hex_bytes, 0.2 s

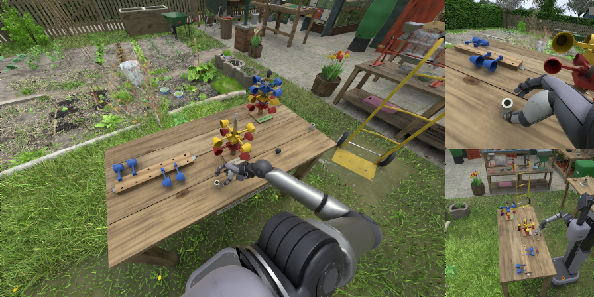R -10 589 318, -57 76 -31, -48 0 88, 41, tips 13 13 105, 20 66 106, 6 66 105, -8 34 55. Base. Head -33 50. Camera 646, 0 77 64, 100 0 0

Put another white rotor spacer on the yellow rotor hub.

8008008008008008007DD800800800800800800800800800800800800800800800800800
